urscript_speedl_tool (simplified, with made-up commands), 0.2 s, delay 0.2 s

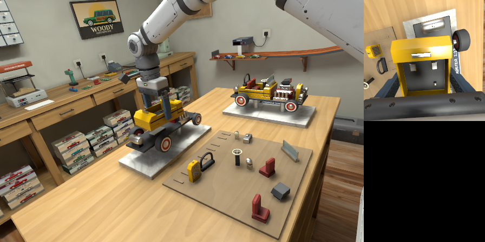R -122 276 661, 1 100 -1, -69 2 73, 92. Camera 451, -7 43 90, 99 15 0

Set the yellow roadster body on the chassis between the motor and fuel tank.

speedl(in_tool([-0.003, 0.023, 0.069, 0.01, 0.01, -0.02]), a=5)
rq_move(65)
